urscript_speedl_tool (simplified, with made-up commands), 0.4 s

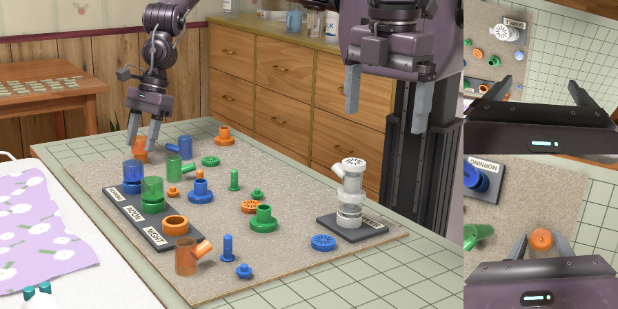R -205 456 1301, -22 94 -26, -76 0 65, 53. L 220 246 835, 0 100 0, 61 0 -79, 110. Base. Camera 1371, 0 35 94, 100 -1 0

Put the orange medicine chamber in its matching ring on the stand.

right: speedl(in_tool([0.004, 0.000, -0.008, 0.00, -0.01, 0.00]), a=5)
right: rq_move(170)
left: speedl(in_tool([0.000, 0.000, 0.000, 0.00, 0.00, 0.00]), a=5)
left: rq_move(0)
set_base([0.000, 0.000, 0.000])
